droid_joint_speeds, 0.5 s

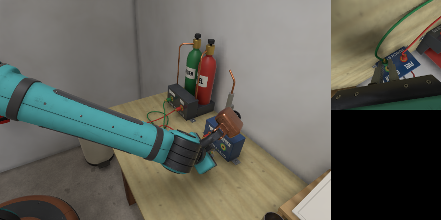R joints 24 5 114 58 37 -57, 764 -192 52, 71 24 -66, 0 94 34, 14. Camera 428 -493 542, 40 70 -60, 88 -48 2

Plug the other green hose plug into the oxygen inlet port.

[-0.04, 0.09, -0.12, -0.04, -0.01, 0.07, 1.00]
